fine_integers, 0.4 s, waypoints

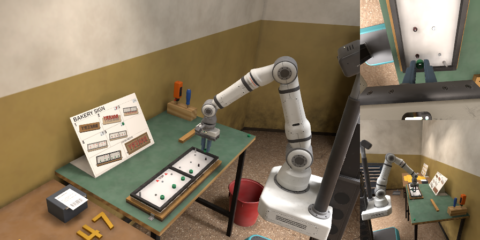R 486 64 918, 0 -1 -100, 99 -11 0, 17. Base. Camera 42 1369 1762, 37 -81 -45, -90 -44 6
48553,6359,91797,23355,20861,-61,1663,0,0,0

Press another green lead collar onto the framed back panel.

48978,13080,89535,23397,20901,32,784,0,1,-2
